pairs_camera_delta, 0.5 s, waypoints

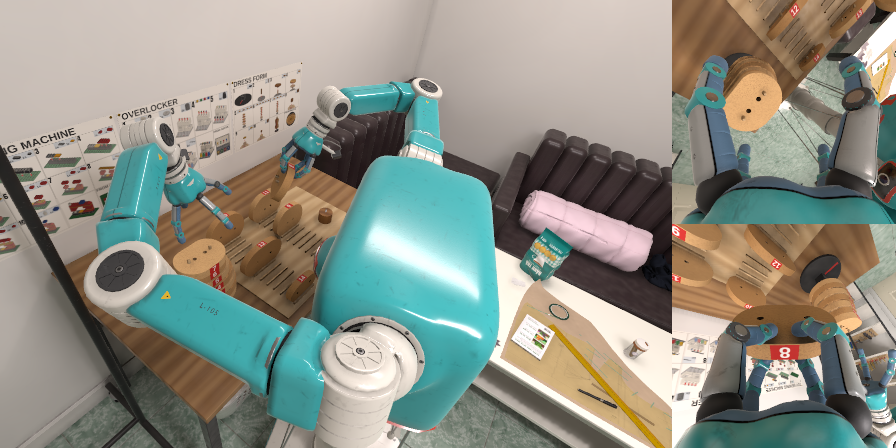R -128 -149 988, -57 74 35, -47 5 -88, 26, tips 0 -19 122, 20 0 122, 0 21 123, -22 0 122. L -293 -21 804, 20 61 77, 52 -73 44, 126, tips 0 75 122, 75 0 122, 0 -75 122, -75 0 122. Base. Camera 917, 13 -75 -65

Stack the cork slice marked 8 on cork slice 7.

R: position x=-71 y=+53 z=-88 rotation rx=+1.0 ry=-29.5 rz=-1.3 grip=-15 thumb thumb_x=+0 thumb_y=+33 thumb_z=-25 index index_x=-42 index_y=+0 index_z=-38 middle middle_x=+0 middle_y=-43 middle_z=-39 ring ring_x=+43 ring_y=+0 ring_z=-39 | L: position x=+12 y=-26 z=-1 rotation rx=+4.7 ry=-10.4 rz=-25.9 thumb thumb_x=+0 thumb_y=+0 thumb_z=+0 index index_x=+0 index_y=+0 index_z=+0 middle middle_x=+0 middle_y=+0 middle_z=+0 ring ring_x=+0 ring_y=+0 ring_z=+0 | base forward=+0 left=+0 turn_left=+0.0
